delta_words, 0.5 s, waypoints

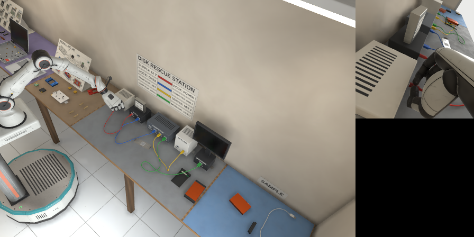R -312 1518 1469, 16 97 21, 79 1 -62, 0, tips 24 53 154, 26 78 157, 9 64 89, -14 61 79, -32 59 72. Base. Camera 1550, 8 73 68, 99 -11 0

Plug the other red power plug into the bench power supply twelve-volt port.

R left 4 up 1 near 3 tipaway 0 open 1t505518490i504483490m500501498r500501498l500501499 B500500500
